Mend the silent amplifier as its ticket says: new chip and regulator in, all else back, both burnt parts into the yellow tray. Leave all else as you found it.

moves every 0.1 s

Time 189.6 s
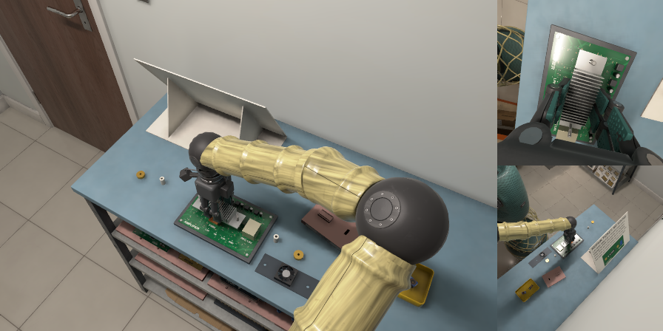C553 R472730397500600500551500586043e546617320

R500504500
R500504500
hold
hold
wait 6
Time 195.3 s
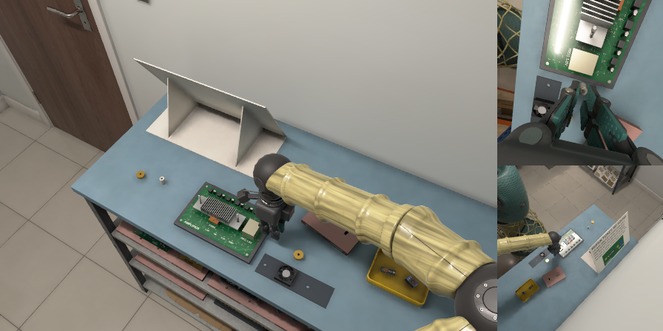C553 R506727381500600500550500586013e571620292

R461474515e475484519
R464480513e477486518
R471486510
R482494506
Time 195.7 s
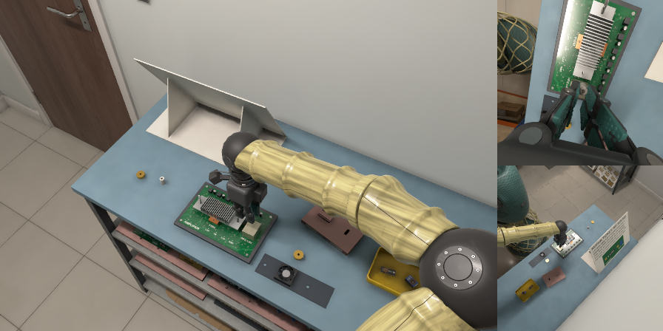C553 R491717387501600500551500586013e561614300

R490500504
hold
hold
hold
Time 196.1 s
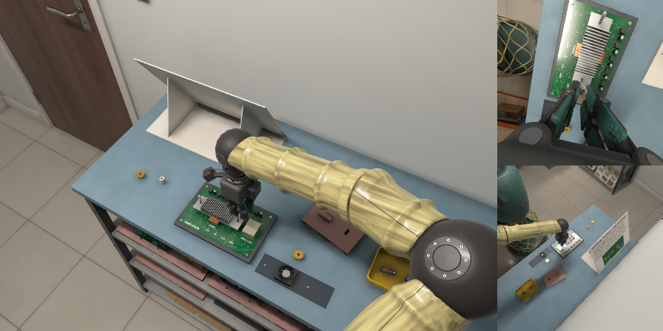C553 R489717388500600500551500586013e559614302

hold
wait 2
R499501500
R500503500
R500505500
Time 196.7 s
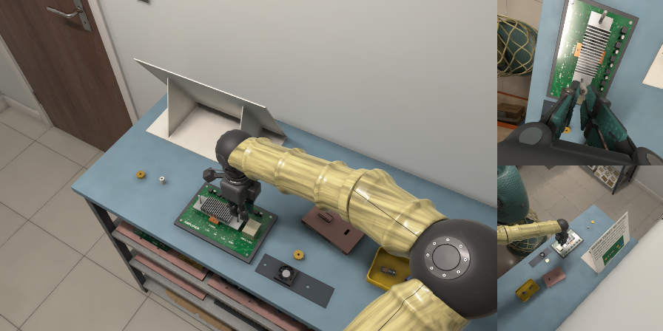C553 R489718388500600500551500586013e559614302

R500505500
R500505500
R499505500
R499505500
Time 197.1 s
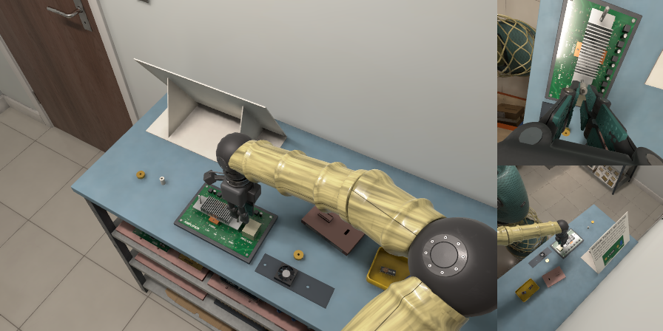C553 R489721388500600500551500586013e559614303

R500505500
R500505500
R500505500
R500506500
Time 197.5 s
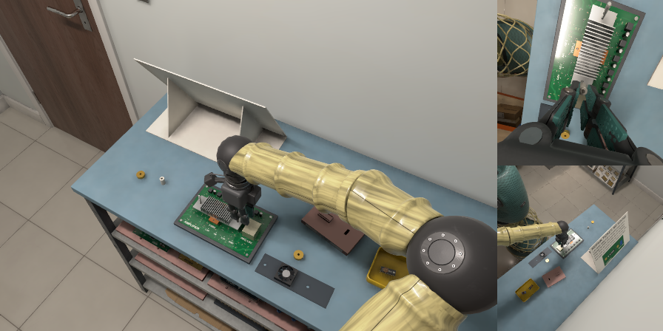C553 R489723388500600500550500586013e559615304

R500506500
R500505500e503505502
R500499500e500500500
hold
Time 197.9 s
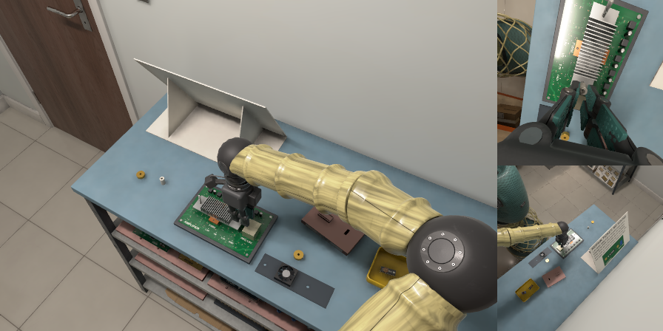C553 R489724388500600500550500586013e559616305

hold
hold
hold
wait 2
R499502500
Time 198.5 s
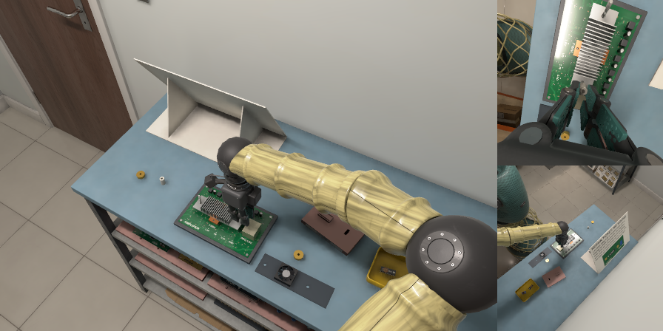C553 R489724388500600500550500586013e559615305

R499503500
R500504500
R500504500
R500504500
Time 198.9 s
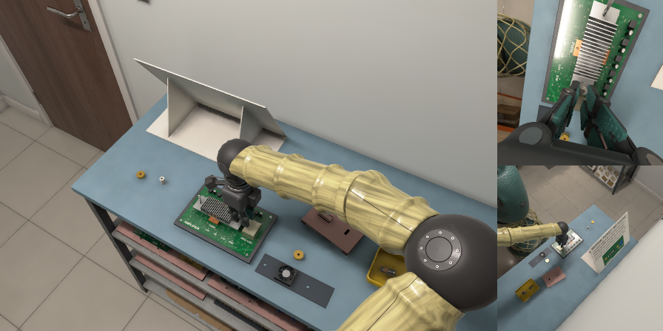C553 R489726388500600500550500586013e559616305

R500504500
R500504500
R499504500
R499504500
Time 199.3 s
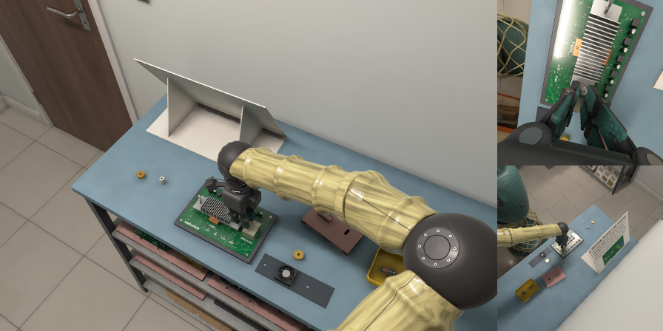C553 R489727388500600500551500586013e559616306

R500504500
R500504500
R500504500
hold
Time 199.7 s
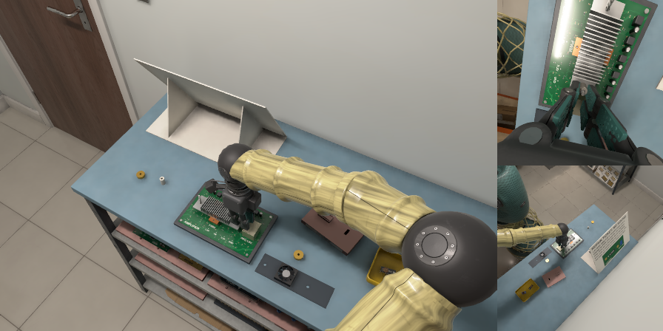C553 R489729388500600500550500586013e558617307

hold
R499500500500500500510
hold
R500500500
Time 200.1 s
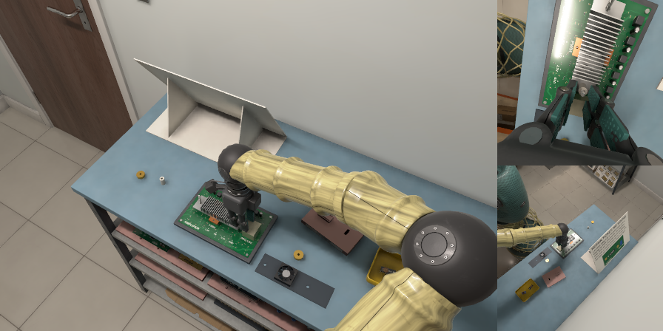C553 R489730388500600500550500586023e558617307

hold
hold
hold
R499489500
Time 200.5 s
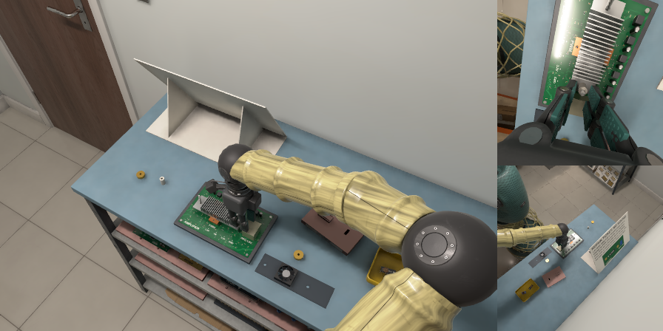C553 R489729388500600500550500586023e558617307

R499478500
R495473502e499493493
R489476506500500500503
R477484515
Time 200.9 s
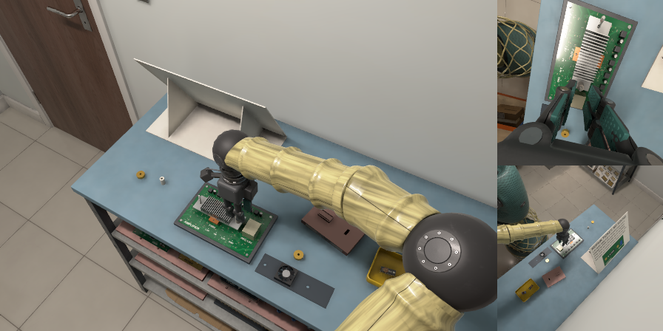C553 R486719390500600500551500586026e557614305

R464492522
R456500527e465499535
R455504528e465504536
R457506528e464505534
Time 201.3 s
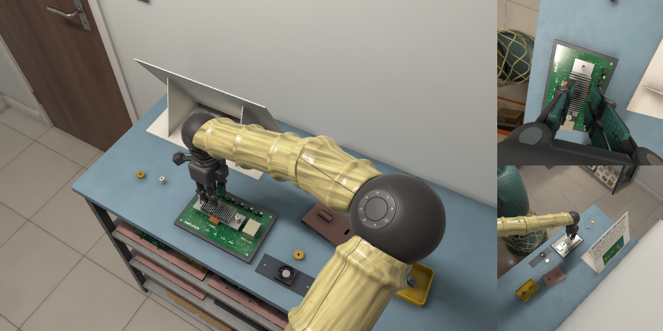C553 R467719402500600500550500586026e543612318

R455505527e462505533
R454505527e462506531
R455505528e461508530
R456506528e461510528
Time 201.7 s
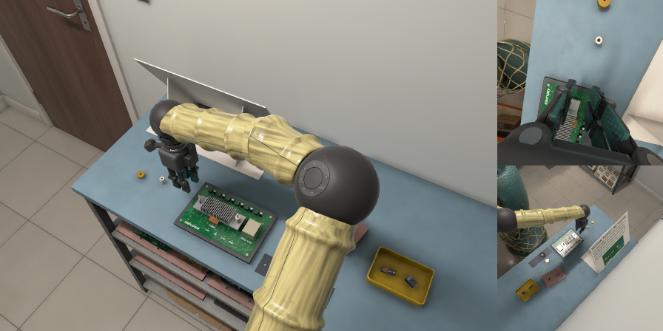C553 R448721415500600499551500586026e526615333

R456506528e461512527
R456509528e461515526
R459512526e462517525
R468518520
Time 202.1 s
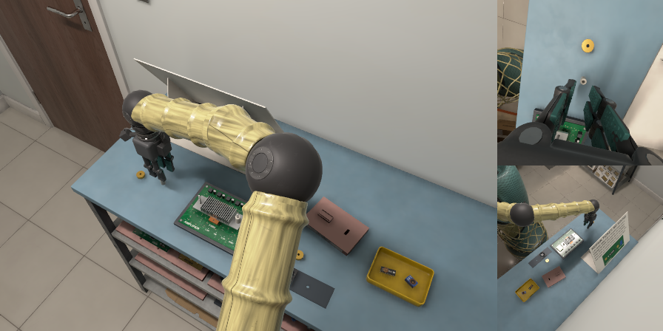C553 R432724426500600499550500586026e509622345

R478521514
R489517507
R497511503
R500505501
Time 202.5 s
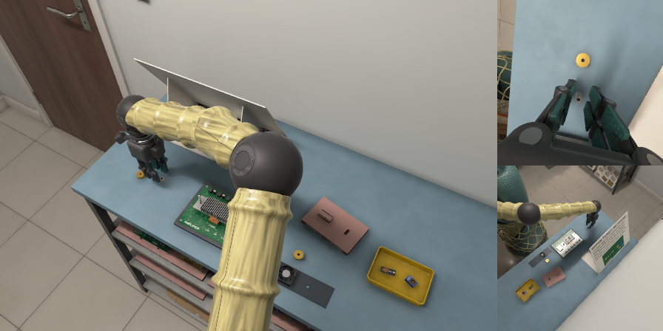C553 R426732430500600500550500586026e502626350

hold
hold
hold
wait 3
R500507500
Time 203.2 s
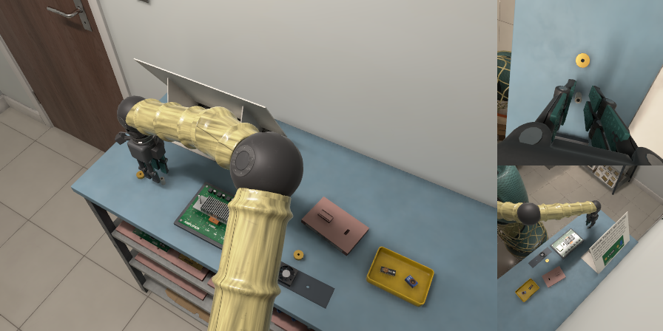C553 R426732430500600500550500586026e502626350

R500514500
R500514500
R500510500
R500505500e502505503
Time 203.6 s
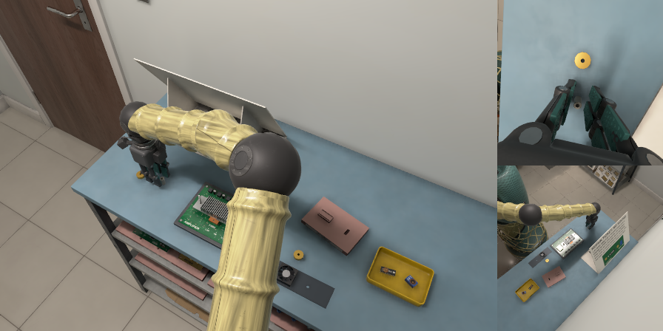C553 R426737430500600500550500586026e502629351

R500503500
hold
hold
R499499500500499500484
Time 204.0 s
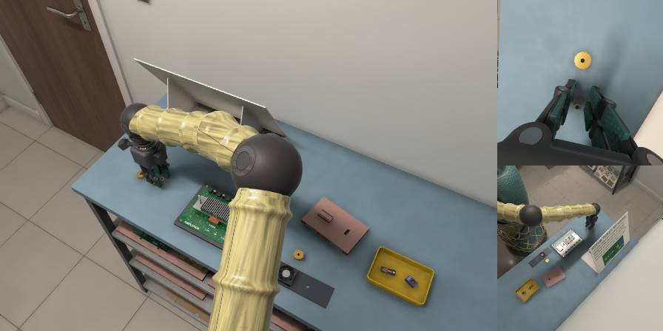C553 R426738430500600500550500586026e502630352

hold
R500500500
hold
hold
hold
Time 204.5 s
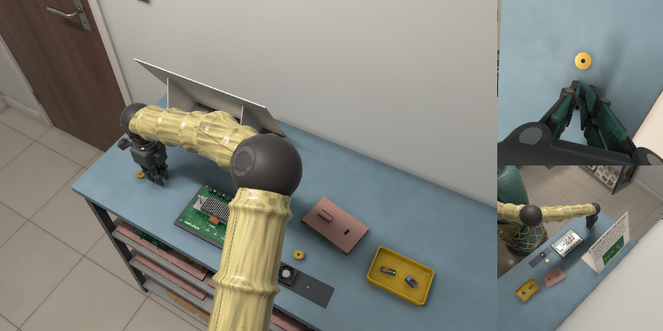C553 R426738430500600500550500587013e502630352

R504491497
R510481493
R520475485
R528474479e529480478
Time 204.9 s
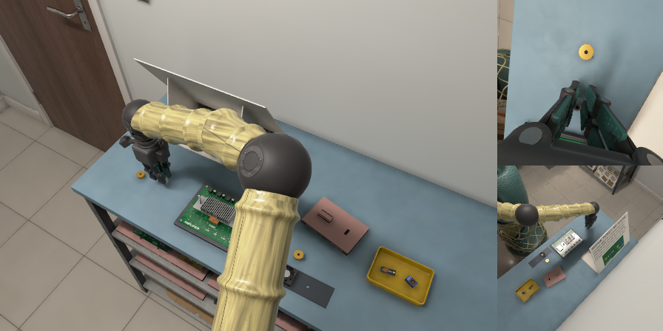C553 R430731427500600501550500587013e507624348

R534476476e535481475
R536478474e536482474
R536479474e535483473
R535481475e533485473
